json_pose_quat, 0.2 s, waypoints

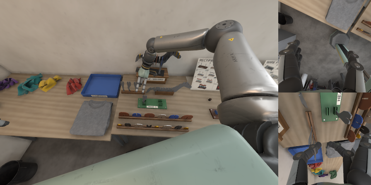R 603 -161 204, -4 29 -96, -95 29 12, 18, tips 0 -18 145, 23 100 131, 0 17 146, -23 100 131. L 341 446 460, 0 0 -100, 0 -100 0, 126, tips 0 76 145, 23 -74 147, 0 -74 147, -23 -74 147. Base. Head -16 53. Camera 125 -19 754, 57 -17 -80, -28 -96 0
{"right": {"position": [0.603, -0.161, 0.204], "rotation": [0.071, -0.583, 0.799, 0.130], "gripper": 0.018, "thumb": [0.000, -0.018, 0.145], "index": [0.023, 0.100, 0.131], "middle": [0.000, 0.017, 0.146], "ring": [-0.023, 0.100, 0.131]}, "left": {"position": [0.341, 0.446, 0.460], "rotation": [0.001, 1.000, 0.000, -0.001], "gripper": 0.126, "thumb": [0.000, 0.076, 0.145], "index": [0.023, -0.074, 0.147], "middle": [0.000, -0.074, 0.147], "ring": [-0.023, -0.074, 0.147]}, "base": [0.000, 0.000, 0.000], "head": [-0.281, 0.931]}

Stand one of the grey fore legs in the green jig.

{"right": {"position": [0.649, -0.151, 0.194], "rotation": [0.074, -0.583, 0.799, 0.127], "index": [0.023, 0.104, 0.128], "middle": [0.000, 0.018, 0.146], "ring": [-0.023, 0.104, 0.128]}, "head": [-0.279, 0.930]}
